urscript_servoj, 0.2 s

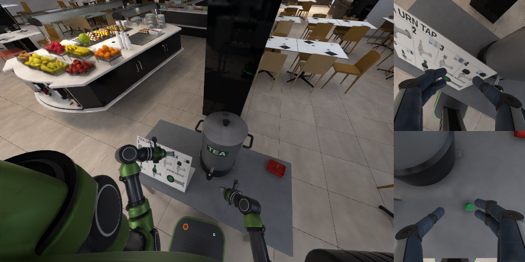R joints -10 -31 116 37 -55 83, 366 -138 123, 45 -8 -89, -12 -99 3, 55, tips 0 -36 146, 12 36 146, -12 36 146. L joints 30 -14 140 57 -104 95, 407 261 340, 43 -6 -90, 26 -95 19, 47, tips 0 33 145, 12 -32 147, -12 -32 147. Torso joints 771. Base. Camera 105 16 991, 61 14 -78, 22 -98 0
servoj([-0.1761, -0.5338, 2.0186, 0.6449, -0.9623, 1.4473]) # right
rq_move(143) # right
set_thumb([0.000, -0.036, 0.146]) # right
set_index([0.012, 0.036, 0.146]) # right
set_middle([-0.012, 0.036, 0.146]) # right
servoj([0.5188, -0.2518, 2.4409, 0.9981, -1.8158, 1.6548]) # left
rq_move(159) # left
set_thumb([0.000, 0.033, 0.145]) # left
set_index([0.012, -0.032, 0.147]) # left
set_middle([-0.012, -0.032, 0.147]) # left
set_torso([0.771])
set_base([0.000, 0.000, 0.0000])

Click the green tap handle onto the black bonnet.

servoj([0.0666, -0.5417, 1.8900, 0.8562, -1.0672, 0.9996]) # right
rq_move(144) # right
set_thumb([0.000, 0.032, 0.146]) # left
set_index([0.012, -0.031, 0.147]) # left
set_base([0.000, 0.000, -0.0002])
